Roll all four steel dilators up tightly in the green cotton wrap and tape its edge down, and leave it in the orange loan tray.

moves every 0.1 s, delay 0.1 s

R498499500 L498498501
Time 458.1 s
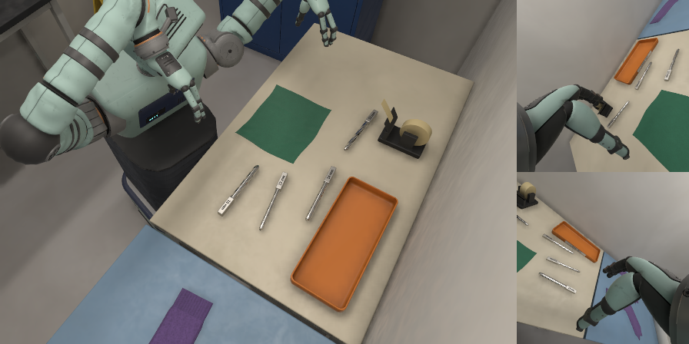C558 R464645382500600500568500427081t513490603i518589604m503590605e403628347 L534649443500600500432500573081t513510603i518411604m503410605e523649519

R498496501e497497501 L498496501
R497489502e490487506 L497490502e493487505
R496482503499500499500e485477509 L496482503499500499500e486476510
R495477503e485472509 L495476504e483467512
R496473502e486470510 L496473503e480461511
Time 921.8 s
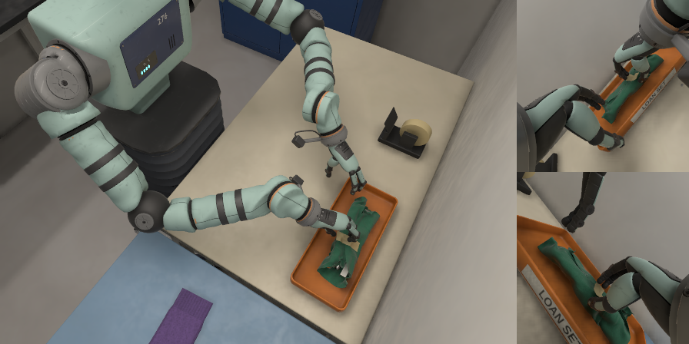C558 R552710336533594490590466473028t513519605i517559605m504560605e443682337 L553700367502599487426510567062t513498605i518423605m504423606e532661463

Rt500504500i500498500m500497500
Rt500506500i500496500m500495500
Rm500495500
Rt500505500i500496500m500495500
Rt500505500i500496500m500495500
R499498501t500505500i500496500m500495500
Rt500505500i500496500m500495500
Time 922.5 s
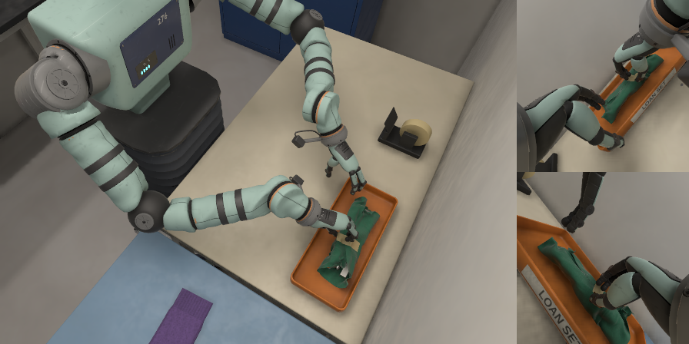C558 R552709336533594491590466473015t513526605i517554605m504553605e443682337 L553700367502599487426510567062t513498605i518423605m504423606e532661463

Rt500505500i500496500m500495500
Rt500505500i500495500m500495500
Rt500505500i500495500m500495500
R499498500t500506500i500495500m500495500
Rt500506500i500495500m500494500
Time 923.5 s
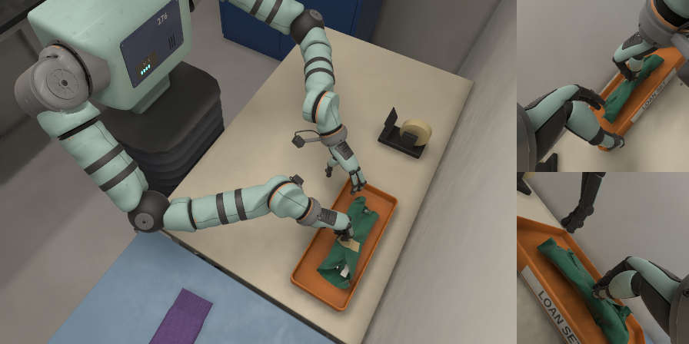C558 R552709336533594490590466473000t513534606i518543606m503542607e443682337 L553700367502599487426510567062t513498605i518423605m504423606e532661463

Rt502527489i498485494m501491495
Rt503528488i498484493m501491495
hold
Ri496485493m501490495
Rm501494497
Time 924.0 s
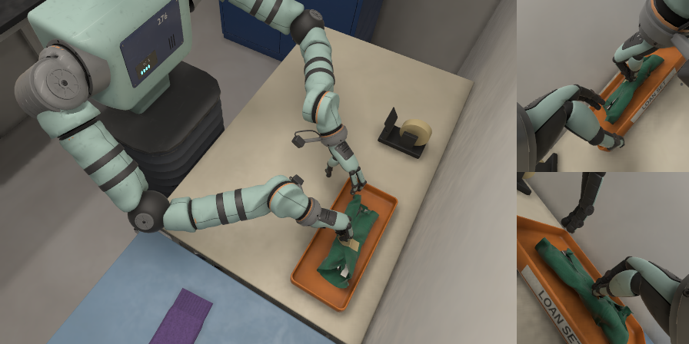C558 R552709336533594490590466473000t514538605i520543606m503538604e443682337 L553700367502599487426510567062t513498605i518423605m504423606e532661463

hold
hold
hold
hold
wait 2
R500495500
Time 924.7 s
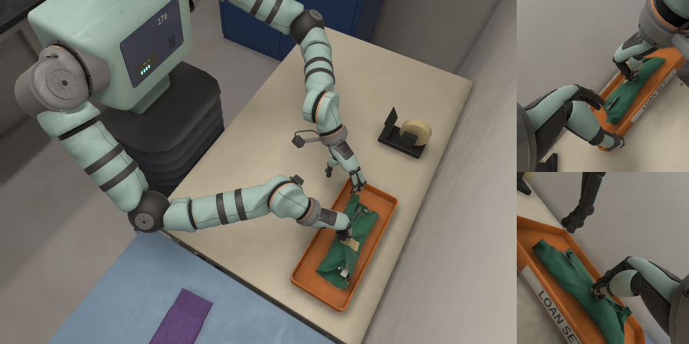C558 R552709336533594491590466473000t514538605i519543606m504536603e443682337 L553700367502599487426510567062t513498605i518423605m504423606e532661463

R500491500
R500490500
R500491500
R500494500
hold
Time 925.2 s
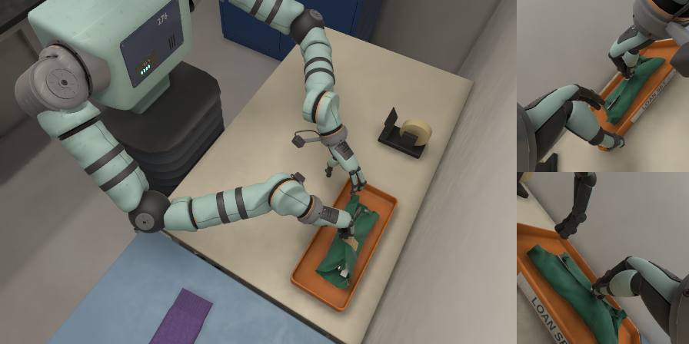C558 R552706336533594490590466473000t514538605i519543606m504536603e444681337 L553700367502599487426510567062t513498605i518423605m504423606e532661463

hold
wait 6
R501496499
R503494498
R504493498
R504493499
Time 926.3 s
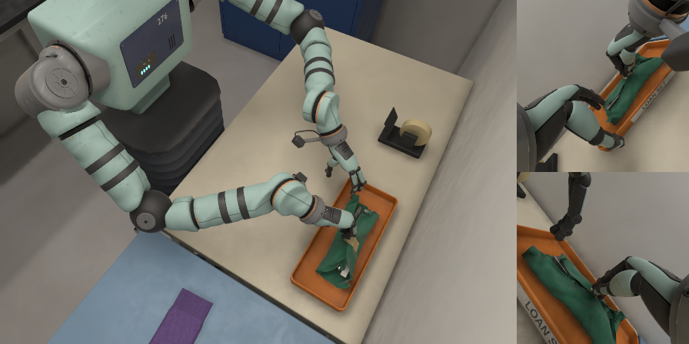C558 R554704335533594491590466473000t514538605i519543606m504535603e445679337 L553700367502599487426510567062t513498605i518423605m504423606e532661463

R504494499
R503494499
R501495499
R500497500
hold
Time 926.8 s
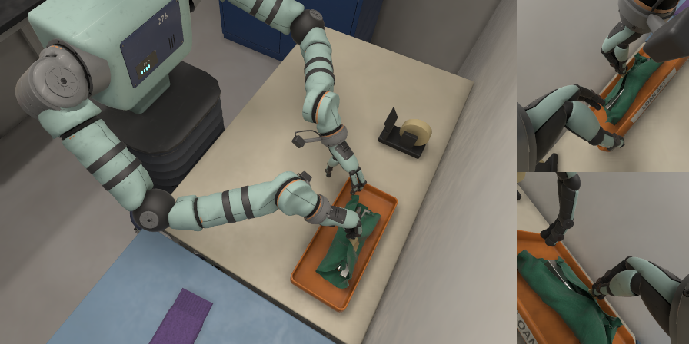C558 R556703335533594491590466473000t514538605i519543606m504535603e447678336 L553700367502599487426510567062t513498605i518423605m504423606e532661463

hold
R505498497499502499500 L500496511499501499500
R512498493499505498500 L502493522498502498500
R514498493499506498500 L502492527498503498500
R514498493499505498500 L502492527498503498500
R513500493499505497500 L502493525498503498500
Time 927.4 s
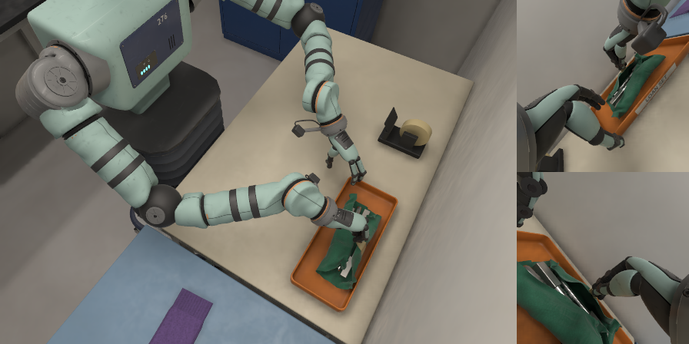C558 R560703332534593488588464468000t514538605i519543606m504535603e451676339 L554698374504599484429513569062t513498605i518423605m504423606e534661472

R511502492499506497500 L501494522498503498500
R511504493498505497500 L500496513
R510505494498504497500 L500497504
R509506494499504497500
R508506494499503497500
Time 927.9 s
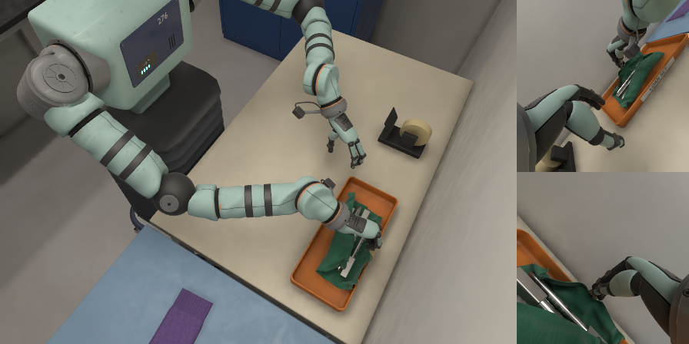C558 R568705328537591482582458461000t514538605i519543606m504534602e459671345 L555696383505598482432517571062t513498605i518423605m504423606e534660483

R507506495498501497500
R504506496
R501503498m500498499
R499500499500500499500
hold
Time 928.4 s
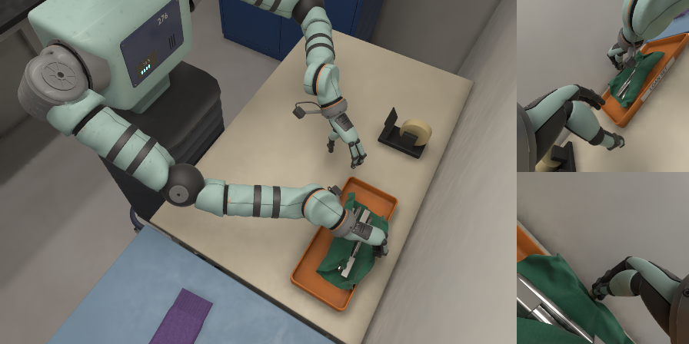C558 R572709326540589480580455460000t514539605i520543606m504534602e462669347 L555696383505598482432517571062t513498605i518423605m504423606e534660483

hold
hold
hold
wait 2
R498498499i496483492
hold
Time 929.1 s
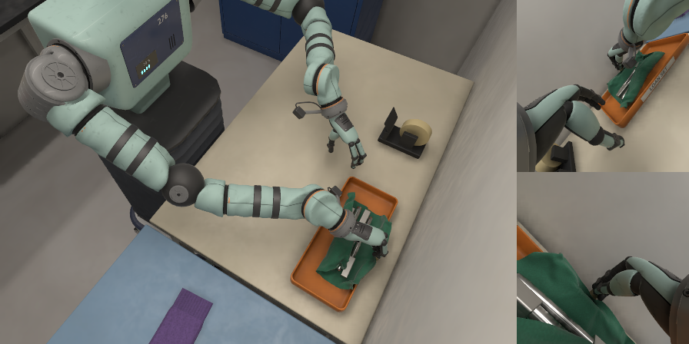C558 R572709326541589480580455460000t514540605i520544606m504534602e462669347 L555696383505598482432517571062t513498605i518423605m504423606e534660483

R498498500
hold
Rt502520491i496485493m500501500
R498497500t500505497i498495497m500509502
Rt499487500i497508499m499519504
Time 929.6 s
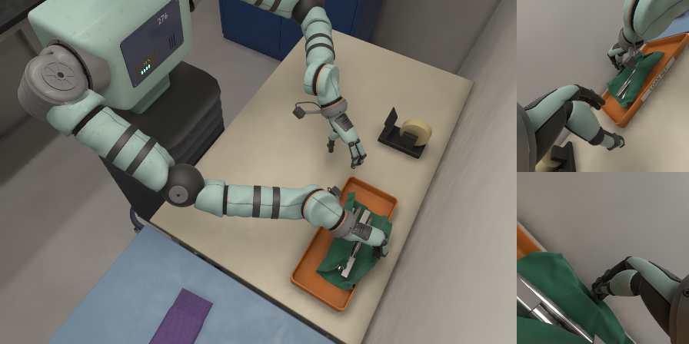C558 R572709325541589480580455460000t513543603i521541605m503535602e461669347 L555696383505598482432517571062t513498605i518423605m504423606e534660483

R499497500t501482502i498516502m500520503
R499496501t500473502i499514501m500522503
R498496501t501467504i499512501m500524505
R498492500t499474502m501519503
R498484500t500494501i499502500m500505501
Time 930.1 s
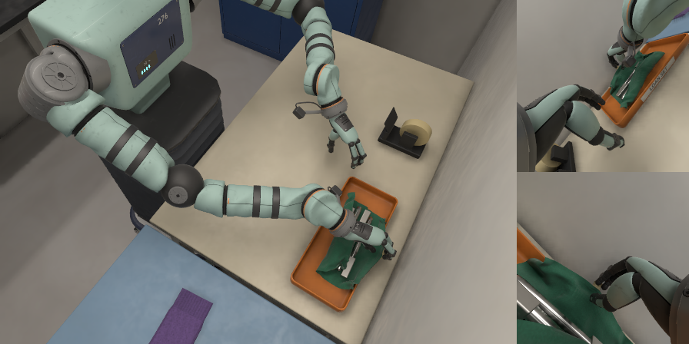C558 R572707325541589480580455460028t513518604i518556605m504561605e461669346 L555696383505598482432517571062t513498605i518423605m504423606e534660483

R495478500t499503500m500498500
R490477499501499501500t500507501m500494500
R481480498502498503500e485505481
R468488497504496505500m500497500e475510477
R460492496505495506500t500501500e469513477 L498498500
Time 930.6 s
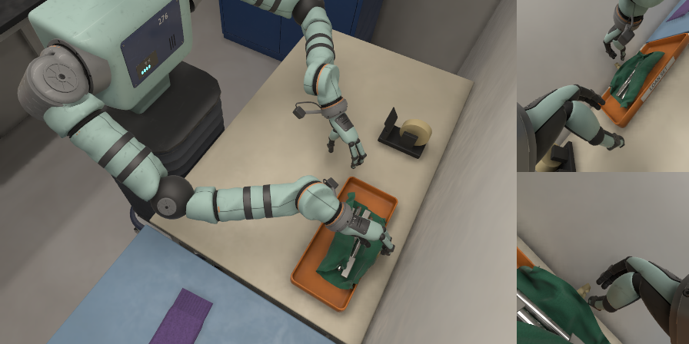C558 R566698325538591483582458461024t513521605i517557606m504558606e457671341 L555696383505598482432517571062t513498605i518423605m504423606e534660483

R458492496505495506500
R457494497505494507500
R458494497505494507500
R458494497505495507500
R458494497506495507500
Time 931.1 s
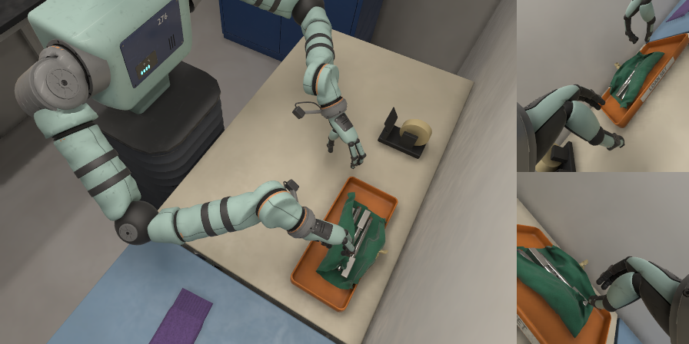C558 R543695323528596494590471467022t513522605i517557606m504557605e439678329 L555696383505598482432517571062t513498605i518423605m504423606e534660483

R462494497506495506500
R467494497505495505500
R477496498503497504500
R490498499
hold
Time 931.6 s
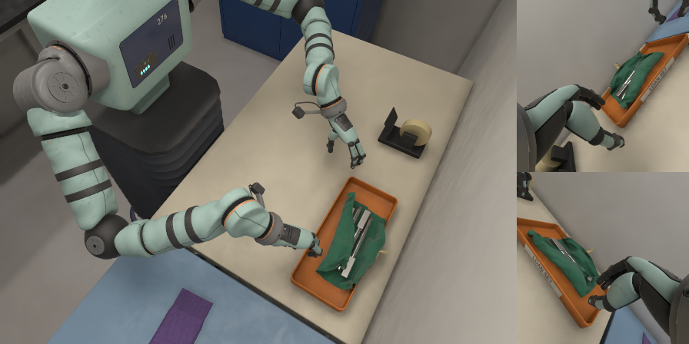C558 R526693321520598503594482472022t513522605i517557606m504557605e426678321 L555695383505598482432517571062t513498605i518423605m504423606e534660483

hold
hold
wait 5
L500498501
R499497501e503502495 L499497501e505500499
Re505505493 L499497500e507503499
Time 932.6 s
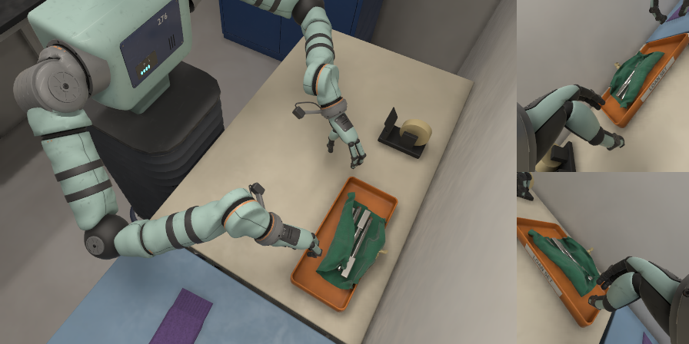C558 R526693321519598504594482472022t513522605i517557606m504557605e425678321 L555696383505598482432517571062t513498605i518423605m504423606e534660483

Re506509493 Le507507498
R500497500e507510493 Le507508499
Re508512492 L499497501e508510499
Re508513491 Le509510498
R499496501e509513491 Le510511497
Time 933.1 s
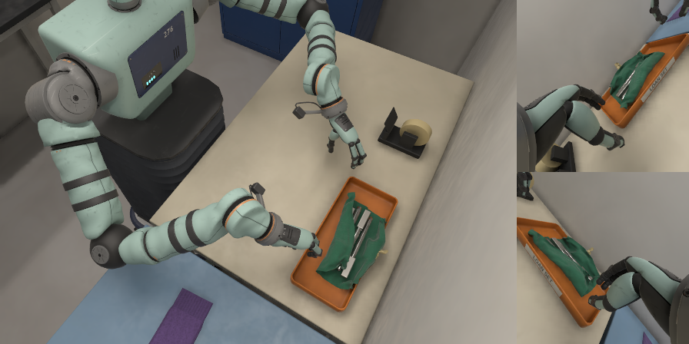C558 R526693321519598504594482472022t513522605i517557606m504557605e428683317 L555695383505598482431517571062t513498605i518423605m504423606e538663482

Re510513490 Le510511497
Re510513490 Le511511497
Re511513490 Le511511496
R499498501e511512489 Le511511496
Re511512489 Le511511495
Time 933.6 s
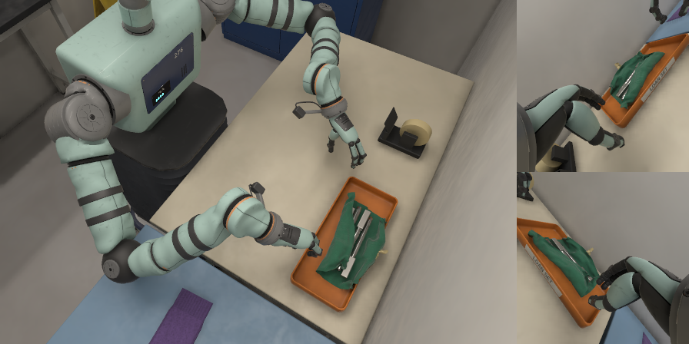C558 R526693322519598503594482472022t513522605i517557606m504557605e434691311 L555695383505598482432517571062t513498605i518423605m504423606e545671481

R499498500e511510491 L499498500e510510495
Re509508492 Le508509496
R499499501e508507494 L499499501e506508497
Re507506495 Le505507497
hold
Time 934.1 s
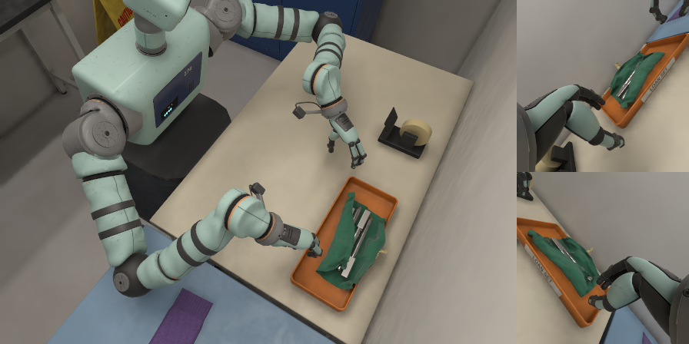C558 R526693321519598503594482472022t513522605i517557606m504557605e437695307 L555695383505598482432517571062t513498605i518423605m504423606e549674480

R499499501e504503499 Le502503498
hold
hold
hold
hold
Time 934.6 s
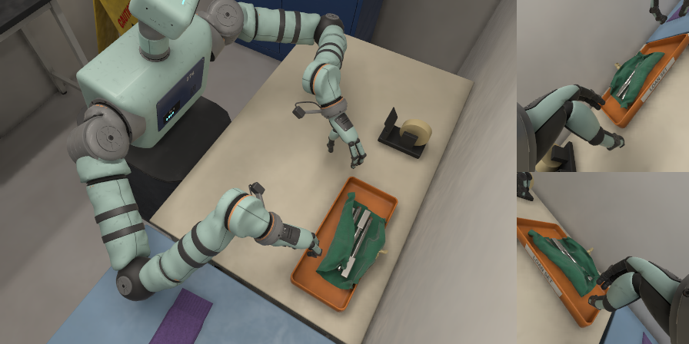C558 R526693321519598503594482472022t513522605i517557606m504557605e438696306 L555695383506598482432517571062t513498605i518423605m504423606e550675479

hold
Re497492495
Re490475485
Re485461479
Re485456481
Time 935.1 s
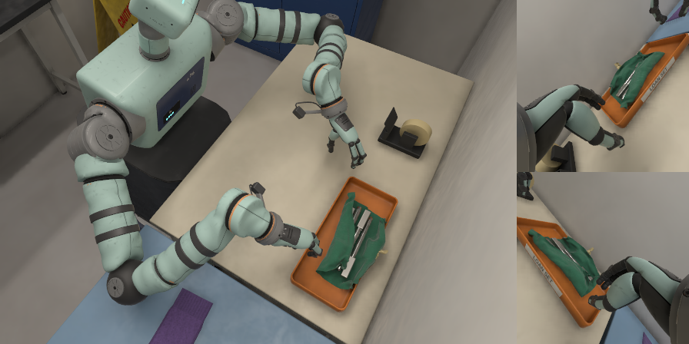C558 R526693322519598503594482472022t513522605i517557606m504557605e436691302 L555695383505598482432517571062t513498605i518423605m504423606e550675479

Re488456485
Re491457489
Re493459493
Re495460496
Re498470499
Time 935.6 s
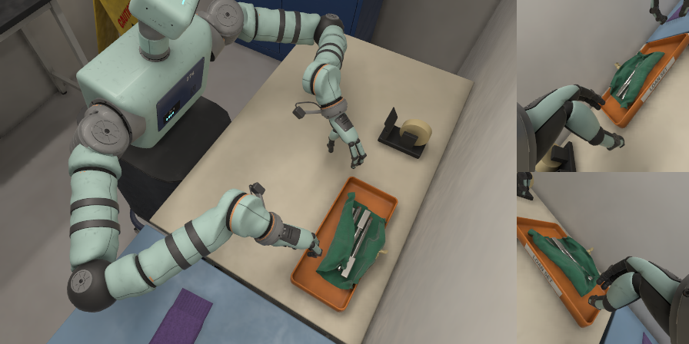C558 R526693321519598503594482472022t513522605i517557606m504557605e429667294 L555695383505598482432517571062t513498605i518423605m504423606e550675479

hold
hold
hold
hold
R509503501500503503500t500499500i500501500m500501500
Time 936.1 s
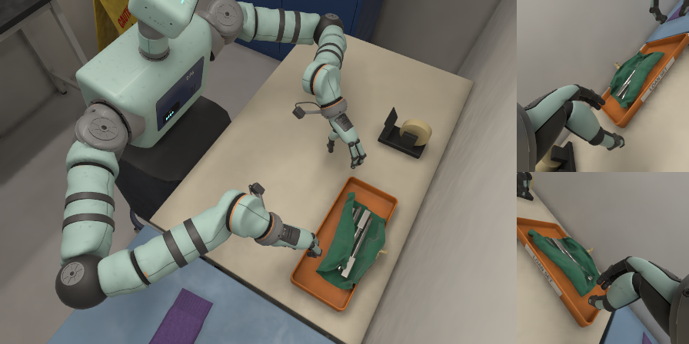C558 R526693321519598503594482472022t513522605i517557606m504557605e428659294 L555695383505598482432517571062t513498605i518423605m504423606e550675479

R520509502500506505500t500493500i500507500m500507500
R529514503499508506500t500490500i500510500m500510500
R535516503499510507500
R536517503499511508500
R534516503499511508500i500501500
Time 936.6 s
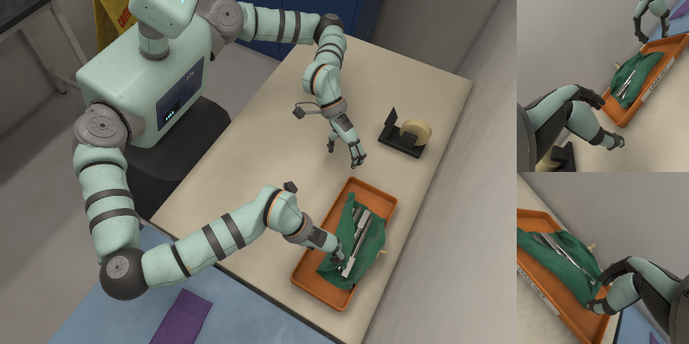C558 R540700322508600501591493459040t513513605i517566606m504566606e444662298 L555696383505598482432517571062t513498605i518423605m504423606e550675479

R527513502499509506500
R519509502499506504500
R510504501
R502500501500501500500
hold
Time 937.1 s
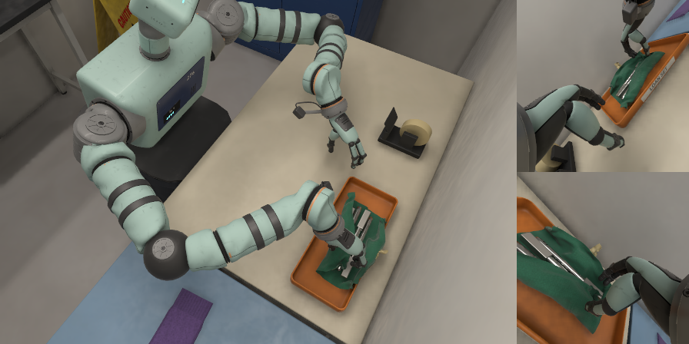C558 R551706323499600500586501449042t513512605i517566606m504567606e461664308 L555695383505598482432517571062t513498605i518423605m504423606e550675479

hold
R501507499501501501500t500503500i500497500m500497500
R503514498501501502500t500505500i500495500m500495500
R502513499t500502500i500499500m500499500
R500508499501500500500t500506499i500497499m500498499
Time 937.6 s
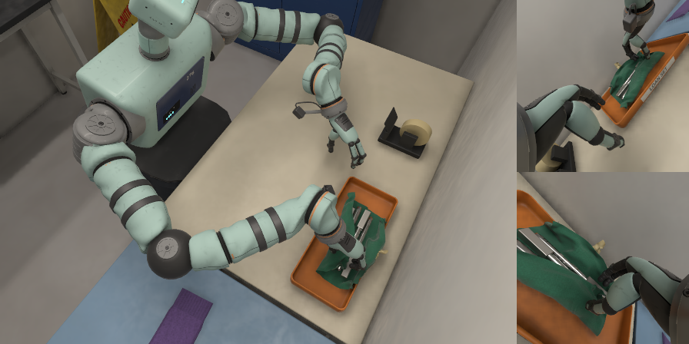C558 R552711322497600501585503448036t513515605i517563606m504563606e462667309 L555696383505598482432517571062t513498605i518423605m504423606e550675479

R499505500t500502500i500498500m500498500
R498504500500500500500t500504499i500496499
R499502501t500508498i500494499m500496499
R499501501t499500500i501500500m500499500
Ri500501501
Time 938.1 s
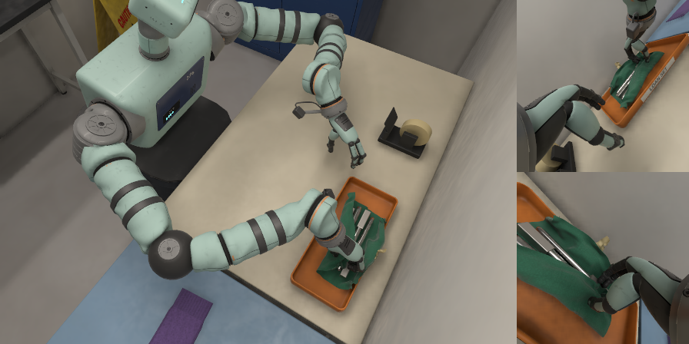C558 R552713322497600502585503448025t513522603i518558604m504560604e462668309 L555695383505598482432517571062t513498605i518423605m504423606e550675479

Rt500496501i500503501
Ri500503501
hold
Rt500503500i500499500m500498500
Rt500505500i500496500m500496500
Rm500496500
Rt500504500i500496500m500496500
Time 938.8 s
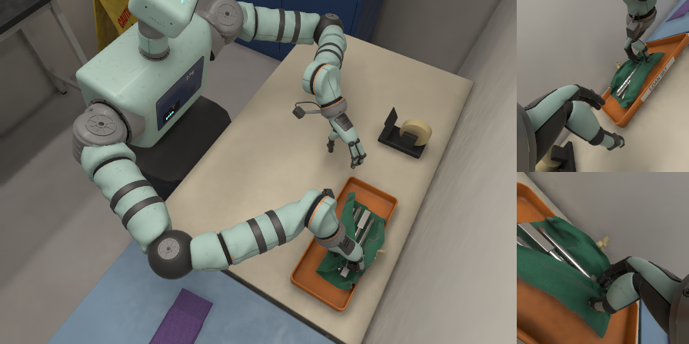C558 R552713322498600502585503448025t513521604i518557605m504559605e462668309 L555696383505598482432517571062t513498605i518423605m504423606e550675479

Rt500504500i500496500m500496500
Ri500496500m500496500
Rt500504500i500496500m500496500
Rt500504500i500495500m500496500
Rt500504500i500495500m500496500
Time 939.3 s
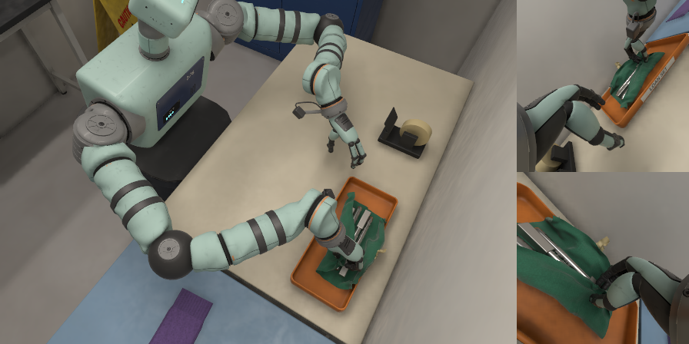C558 R552713322498600502585503448015t513526604i518553605m504553605e462668309 L555696383505598482432517571062t513498605i518423605m504423606e550675479

Rt500504500i500495500m500496500
Rt500504500i500495500m500495500
Rt500504500i500494500m500495500
Rt500504500i500494500m500495500
Rt499504500i500493499m500495500
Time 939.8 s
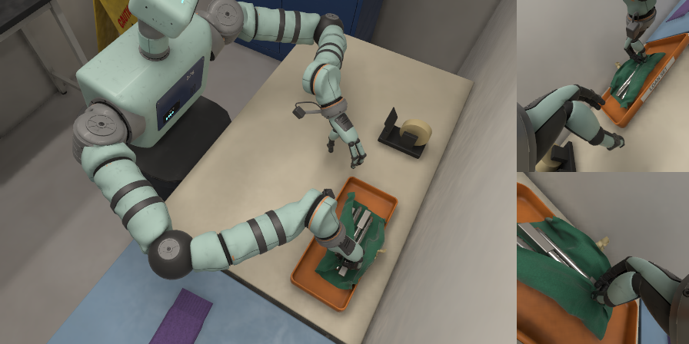C558 R552713322498600502585503448003t513532604i518547606m504546605e462668309 L555695383505598482432517571062t513498605i518423605m504423606e550675479

Rt499504500i500493499m500495500
Rt500505500i500494498m500495500
Rt500506500m500495500
Ri500497499m500497499
Rt501509497i499495498m500497498
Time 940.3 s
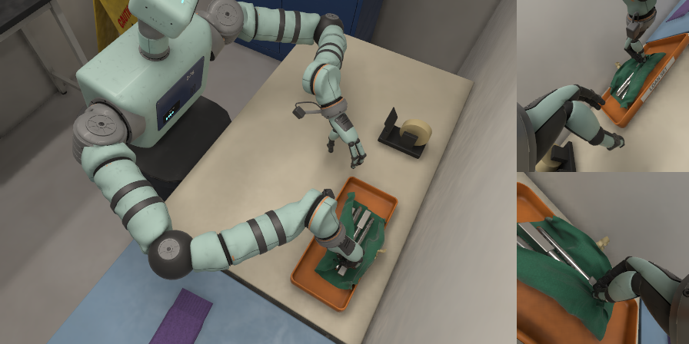C558 R552713322498600502585503448000t512534606i518543605m504541606e462668309 L555695383505598482432517571062t513498605i518423605m504423606e550675479

Rt502516495i498490496m500494497
R498499501t502519493i498488495m500493497
R496495502499500499500
R493491502
R491488502499500498500i500488495
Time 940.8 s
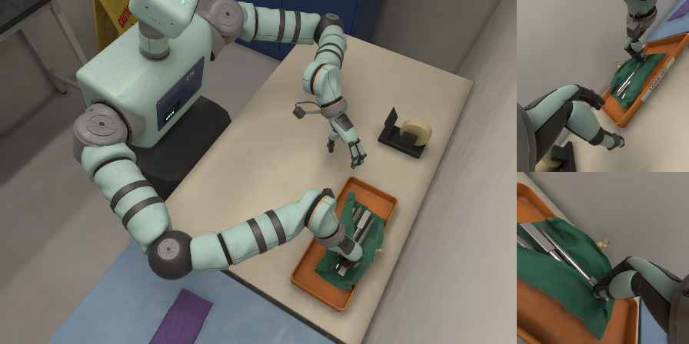C558 R551712323498600501585502448000t511535606i517542605m502540606e461667308 L555696383505598482432517571062t513498605i518423605m504423606e550675479

R492488502499500498500m502494497
R495492502
hold
Rm500493496
Ri496493497
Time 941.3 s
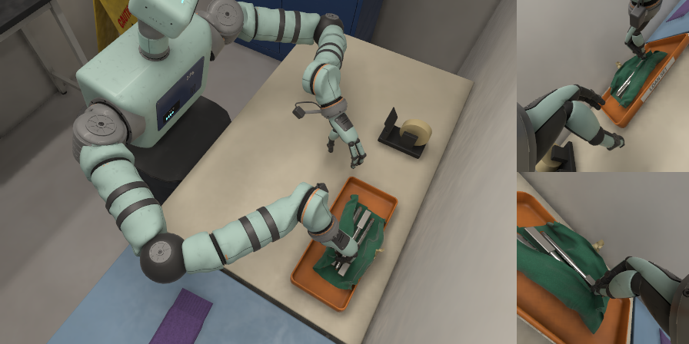C558 R549709323500600500585500448000t514539605i521538604m504541607e459666307 L555695383505598482432517571062t513498605i518423605m504423606e550675479

hold
hold
Ri498491496
hold
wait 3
R493495503498500498500
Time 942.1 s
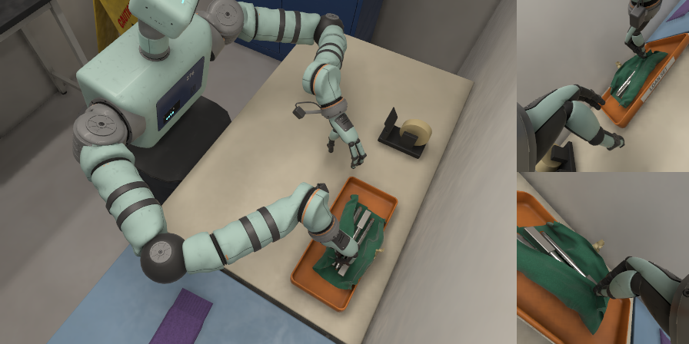C558 R549709323500600500585500448000t510540604i516539604m501541607e459666307 L555696383505598482432517571062t513498605i518423605m504423606e550675479

R488493506497500496500
R487494506497500495500e491497494
R488496505497500495500
R489497505497500495500
R490499505497500495500
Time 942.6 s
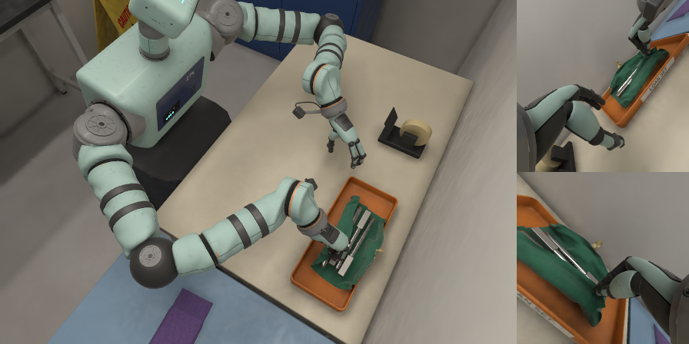C558 R544707325507600495585491448000t510540604i516539604m501541607e455665304 L555695383505598482432517571062t513498605i518423605m504423606e550675479

R491500505497500495500
R491501504497500496500
R491501504497500496500
R492500504497500495500
R492501504497500495500
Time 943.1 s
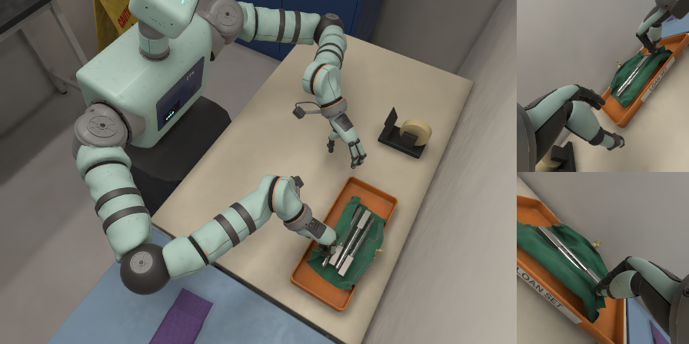C558 R540708327516598490584481449000t510540604i516539604m501542607e451667302 L555696383505598482432517571062t513498605i518423605m504423606e550675479

R492502504497500495500
R493502504497500495500
R493502504497500495500
R493501503497500496500
R494501503498500496500
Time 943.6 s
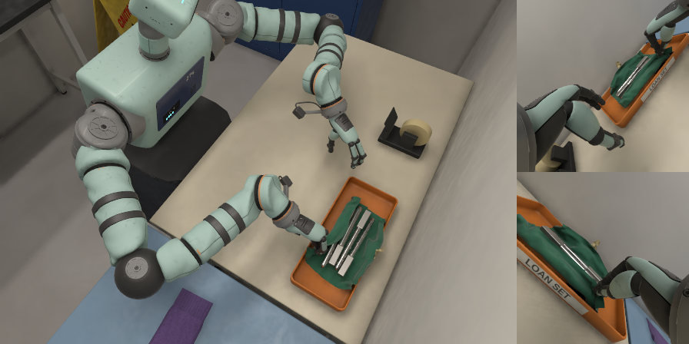C558 R537709329526595484581470450000t510540604i516539604m501542607e447670300 L555696383505598482432517571062t513498605i518423605m504423606e550675479

hold
R498499501
hold
hold
L501501492503499502500t500498500i500503500m500503500
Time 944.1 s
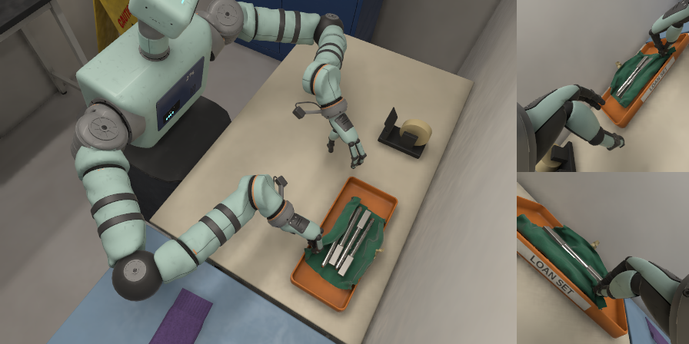C558 R535710329529594483580466451000t510540604i516539604m501542607e446671300 L555696383505598482432517571062t513498605i518423605m504423606e550675479

L504504483507498505500t500493500i500508500m500508500
L505506477509497507500t500489500i500512500m500512500
L506506475510496507500t500489500i500512500m500512500
L506506475510496507500t500490500i500507500m500505500
L506506475510496507500t500497500i500505500m500506500
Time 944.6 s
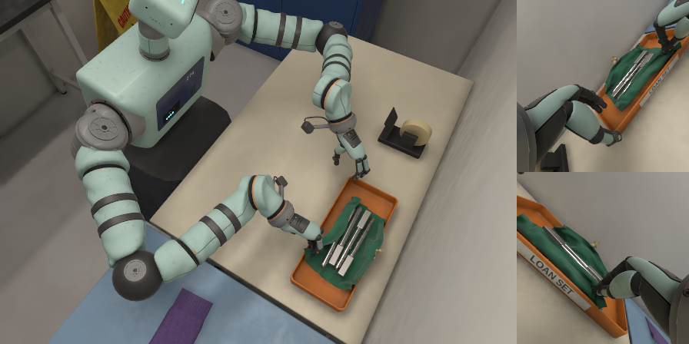C558 R535710329529594483580466451000t510540604i516539604m501542607e446671300 L558699374496600494428501569043t513489605i518434605m504434606e551673465

L506506475510496507500t500497500i500503500m500503500
L506506475510497507500t500500499i500501500m500501500
L506507476509497507500t500495499i500504499m500502499
L505509478509496506500t500498500i500501500m500501500
L503512485506497504500t500498500i500502500m500502500
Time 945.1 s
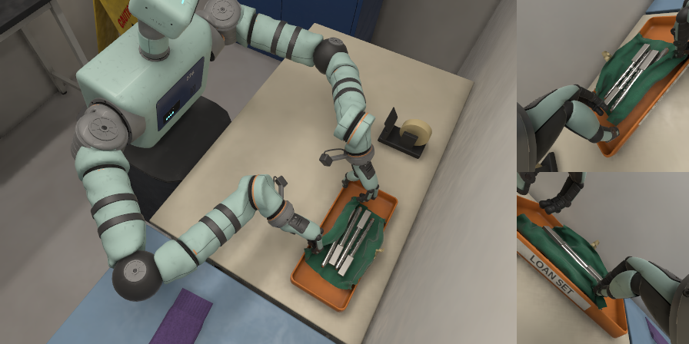C558 R535710329529594483580466451000t510540604i516539604m501542607e446671300 L561703361481597513425477562032t513484604i518439605m504438605e547668443

L500515492503499502500t500495499i500504499m500503499
L499514497501500501500t499500500i500499500m500499500
L499511501m500499500
L498506502t500502501
hold
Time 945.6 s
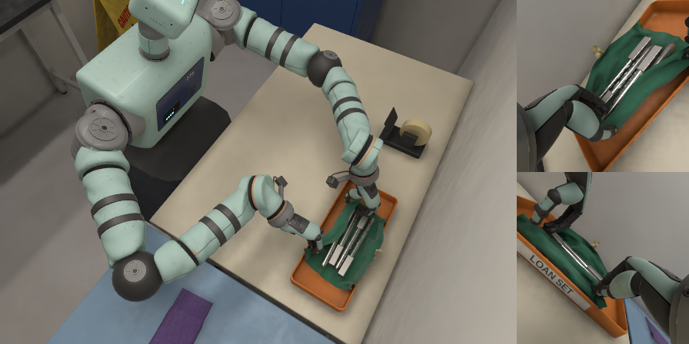C558 R535710329529594483580466451000t510540604i516539604m501542607e446671300 L562711356475595519425469558029t513481604i518440605m504440605e543670435

hold
hold
R498498501499500500500 L497500503
R496498501 L494500504
R495498502 L492499506
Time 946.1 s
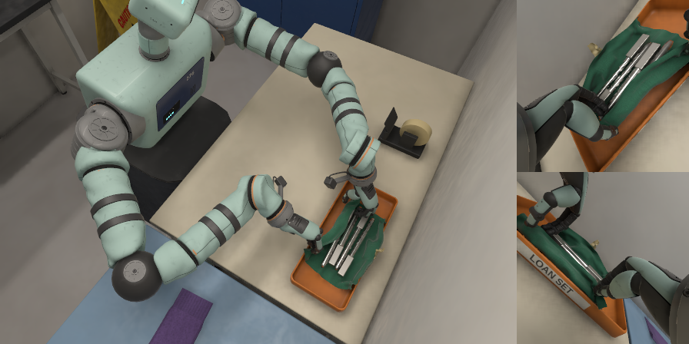C558 R535710329529594482580466451000t510540604i516539604m501542607e446671300 L561712356476595519425469558030t513482605i518439605m504440605e543671435

R495498501 L491499507
L491499507
L490498507
L490498507
L490497508i500501500
